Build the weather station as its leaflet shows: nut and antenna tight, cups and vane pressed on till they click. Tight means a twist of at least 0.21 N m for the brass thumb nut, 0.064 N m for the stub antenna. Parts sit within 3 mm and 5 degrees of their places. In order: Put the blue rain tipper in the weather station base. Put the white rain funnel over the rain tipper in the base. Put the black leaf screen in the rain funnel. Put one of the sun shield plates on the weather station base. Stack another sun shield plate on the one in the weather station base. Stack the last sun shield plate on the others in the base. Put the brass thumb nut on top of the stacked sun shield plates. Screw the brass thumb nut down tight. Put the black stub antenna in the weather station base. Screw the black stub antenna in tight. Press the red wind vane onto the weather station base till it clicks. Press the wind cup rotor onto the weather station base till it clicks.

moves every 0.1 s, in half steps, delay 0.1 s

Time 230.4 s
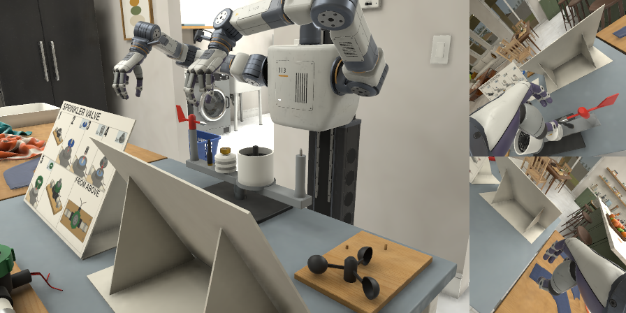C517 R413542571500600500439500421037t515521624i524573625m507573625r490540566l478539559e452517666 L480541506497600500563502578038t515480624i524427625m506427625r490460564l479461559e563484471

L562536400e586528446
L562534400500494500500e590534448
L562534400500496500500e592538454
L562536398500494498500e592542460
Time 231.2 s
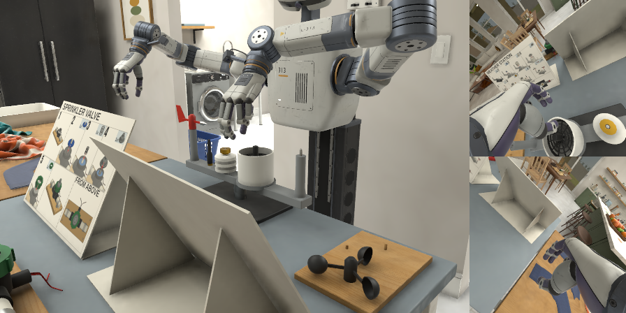C517 R413542571500600500439500421037t515521624i524573625m507573625r490540566l478539559e452517666 L504555467499600500558500582038t515480624i524427625m506427625r490460566l479461559e599499456

L560534400500494500500e584542492
L562536400498494500500
L562536398498494498500
L562534398
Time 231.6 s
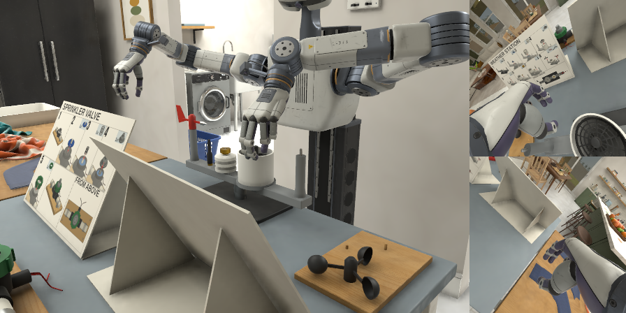C517 R413542571500600500439500421037t515521624i524573625m507573625r490540566l478539559e452517666 L516561448499600500555501584038t515480624i524427625m506427625r490460566l479461559e614507455

L560534400500496500500
L562536400500494500500e558532510
L562536400e546528510
L562534398498494500500e540524510
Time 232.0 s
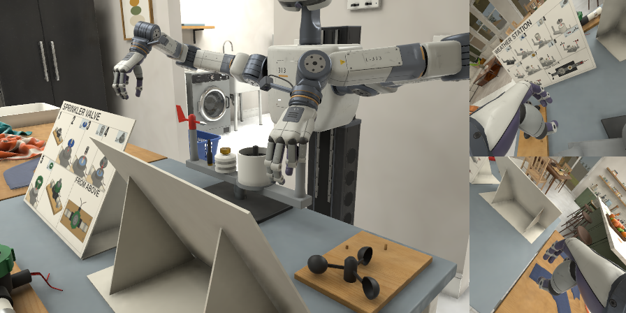C517 R413542571500600500439500421037t515521624i524573625m507573625r490540566l478539559e452517666 L528568429500600500552500585038t515480624i524427625m506427625r490460566l479461559e625514456

L562536400e532526508
L562536400500494500500e528522508
L560538402e520518506
L558542404500494500500
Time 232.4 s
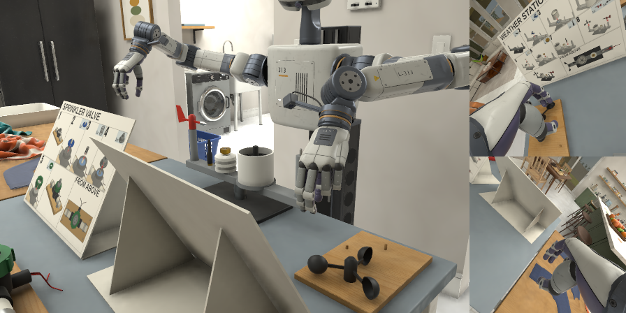C517 R413542571500600500439500421037t515521624i524573625m507573625r490540566l478539559e452517666 L539575409500600501549500587038t515480624i524427625m506427625r490460566l479461559e631519458

L548544420
L540544438498496498500
L522536464
L510526482
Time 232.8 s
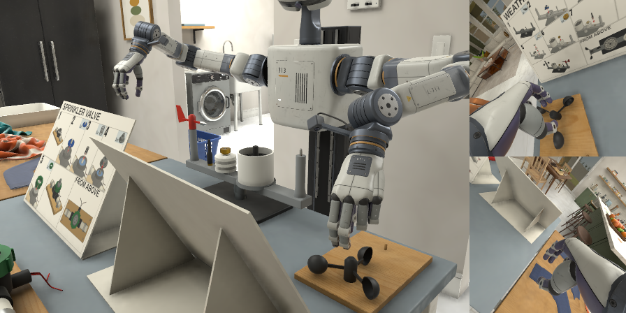C517 R413541571500600500439500421037t515521624i524573625m507573625r490540566l478539559e452517666 L548583395500600501547499588038t515480624i524427625m506427625r490460566l479461559e631521457

L502516494
L502510498500498500500
hold
hold
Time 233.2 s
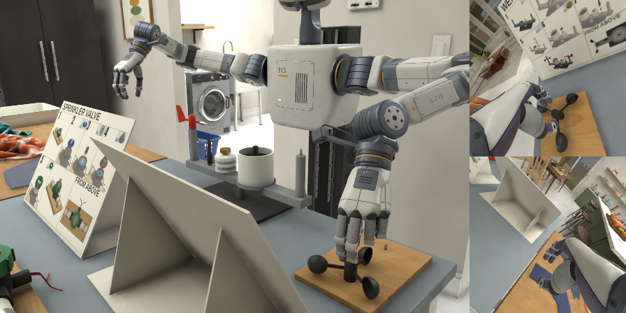C517 R413542571500600500439500421037t515521624i524573625m507573625r490540566l478539559e452517666 L549587393501600500547499588038t515480624i524427625m506427625r490460566l479461559e630522457

hold
L498512500
L500526500
L500532500
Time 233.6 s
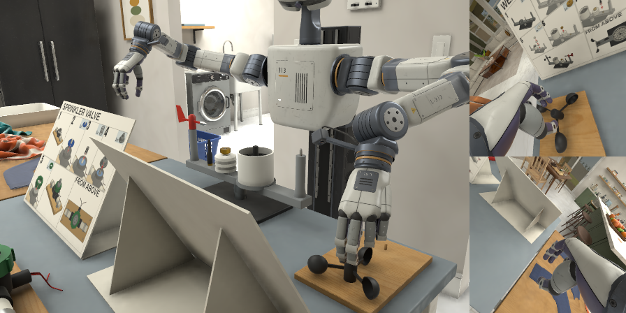C517 R413542571500600500439500421037t515521624i524573625m507573625r490540566l478539559e452517666 L549589393500600500546500589038t515480624i524427625m506427625r490460566l479461559e630522457

L500528500
L500516500
L500506500500502502500
L500500500
